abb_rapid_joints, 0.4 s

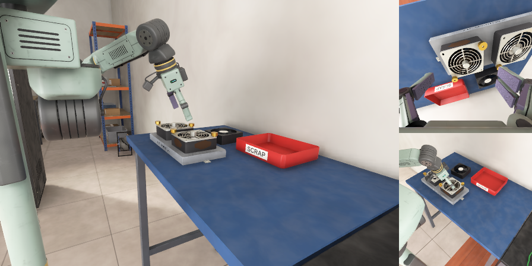R joints -75 100 49 143 75 97 135, 551 2 149, 43 -1 -90, 42 88 20, 120. Torso joints 578. Base. Camera 95 -542 255, 68 70 -24, 72 -69 1
MoveAbsJ [-75.2,99.8,49.4,143.4,75.4,96.9,135.5], vmax, fine, tool0;
g_MoveTo 119.9;
Set_torso [578.3];
Set_base [0.0,0.0,0.0];

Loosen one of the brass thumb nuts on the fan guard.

MoveAbsJ [-78.3,102.3,61.9,128.7,64.3,101.3,150.1], vmax, fine, tool0;
g_MoveTo 70.1;
Set_torso [577.4];
Set_base [-0.1,0.2,0.0];
